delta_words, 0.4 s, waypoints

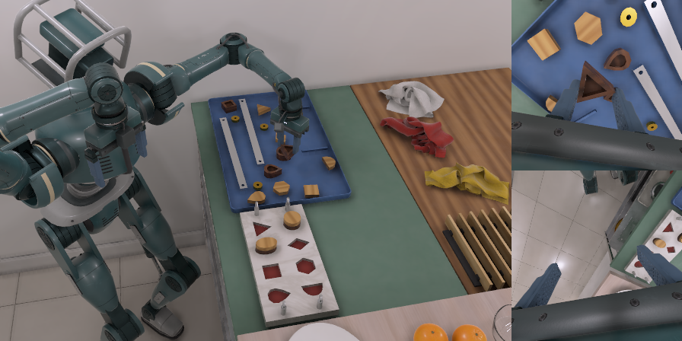R -283 797 874, 0 100 0, 61 0 79, 110. L 106 1110 1311, 0 100 1, -78 -1 63, 47. Base. Camera 1239, 0 68 73, 100 0 0

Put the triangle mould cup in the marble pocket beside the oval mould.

R right 0 L left 60 down 1 near 157 cw 6 close 10 B500500500
